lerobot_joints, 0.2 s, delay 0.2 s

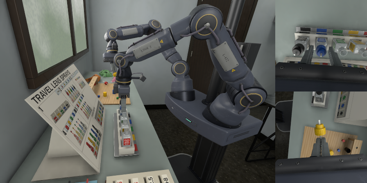R joints 44 29 47 84 -23 76 -86, 482 -294 193, 0 32 -95, 100 0 0, 2. L joints -32 54 -2 76 -17 62 -153, 500 -48 94, 0 0 -100, 25 97 0, 40. Torso joints 528. Base. Camera 678 508 410, -38 -85 -37, -92 39 6
{"right_j1.pos": 44.3, "right_j2.pos": 29.0, "right_j3.pos": 47.0, "right_j4.pos": 83.9, "right_j5.pos": -22.7, "right_j6.pos": 76.3, "right_j7.pos": -85.9, "right_grip.pos": 2, "left_j1.pos": -32.4, "left_j2.pos": 53.7, "left_j3.pos": -2.3, "left_j4.pos": 76.4, "left_j5.pos": -17.4, "left_j6.pos": 61.5, "left_j7.pos": -153.4, "left_grip.pos": 36, "t1.pos": 528.2, "forward.pos": 0.0, "left.pos": 0.0, "turn_left.pos": 0.0}

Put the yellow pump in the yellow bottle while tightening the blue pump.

{"right_j1.pos": 44.3, "right_j2.pos": 29.0, "right_j3.pos": 47.0, "right_j4.pos": 83.9, "right_j5.pos": -22.7, "right_j6.pos": 76.3, "right_j7.pos": -85.8, "right_grip.pos": 0, "left_j1.pos": -33.3, "left_j2.pos": 47.7, "left_j3.pos": -3.3, "left_j4.pos": 74.5, "left_j5.pos": -13.1, "left_j6.pos": 67.4, "left_j7.pos": -142.7, "left_grip.pos": 39, "t1.pos": 528.3, "forward.pos": 0.2, "left.pos": -0.1, "turn_left.pos": 0.0}
